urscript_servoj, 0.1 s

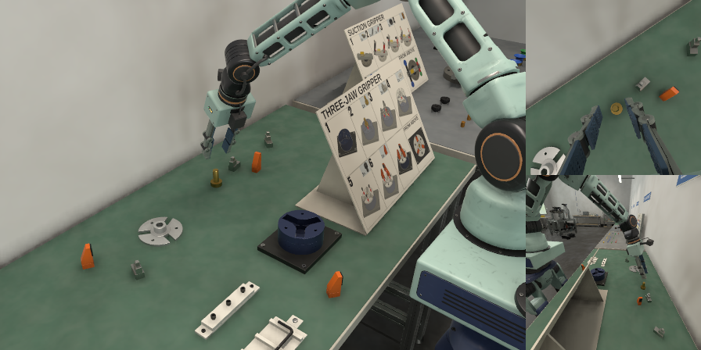R joints 24 51 40 92 112 -38 68, 689 0 966, 41 -11 -90, -28 -96 -2, 44. Torso joints 430. Base. Camera -88 747 1573, 54 -64 -54, -76 -65 0
servoj([0.4209, 0.8856, 0.7009, 1.5995, 1.9466, -0.6563, 1.1894])
rq_move(174)
set_torso([0.430])
set_base([0.000, 0.000, 0.0000])

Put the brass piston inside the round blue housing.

servoj([0.3989, 0.9080, 0.6951, 1.5797, 1.9562, -0.6854, 1.1894])
set_base([0.000, 0.000, -0.0001])
